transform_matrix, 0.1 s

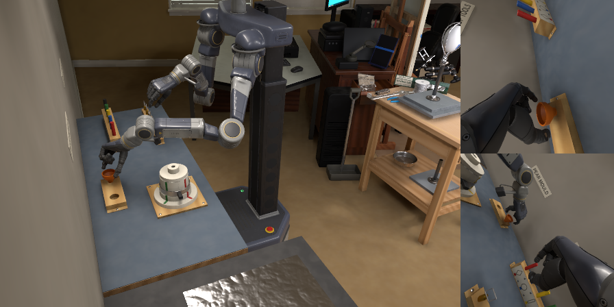R 424 3 191, 51 -15 -85, 77 51 38, 11, tips 15 28 125, 15 65 126, 7 44 74, -10 40 66, -21 39 59. L 657 245 71, 52 24 -82, -42 91 0, 43, tips 15 -7 124, 15 -86 125, 6 -44 74, -10 -41 66, -21 -39 60. Base. Camera 683 1518 885, -32 -79 -53, -93 38 -1
right matrix: -0.379 0.770 0.513 0.424 0.845 0.514 -0.148 0.003 -0.378 0.378 -0.845 0.191; gripper: 0.011; thumb: 0.015 0.028 0.125; index: 0.015 0.065 0.126; middle: 0.007 0.044 0.074; ring: -0.010 0.040 0.066; little: -0.021 0.039 0.059
left matrix: -0.750 -0.415 0.515 0.657 -0.340 0.910 0.238 0.245 -0.568 0.004 -0.823 0.071; gripper: 0.043; thumb: 0.015 -0.007 0.124; index: 0.015 -0.086 0.125; middle: 0.006 -0.044 0.074; ring: -0.010 -0.041 0.066; little: -0.021 -0.039 0.060
base: 0.000 0.000 0.000

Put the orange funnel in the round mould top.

right matrix: -0.379 0.770 0.514 0.424 0.845 0.514 -0.148 0.003 -0.378 0.378 -0.845 0.191; thumb: 0.015 0.029 0.124; ring: -0.010 0.040 0.065
left matrix: -0.753 -0.407 0.516 0.657 -0.334 0.913 0.233 0.244 -0.567 0.003 -0.824 0.065; gripper: 0.037; thumb: 0.014 -0.010 0.124; index: 0.015 -0.083 0.125; ring: -0.010 -0.041 0.065; little: -0.021 -0.039 0.059
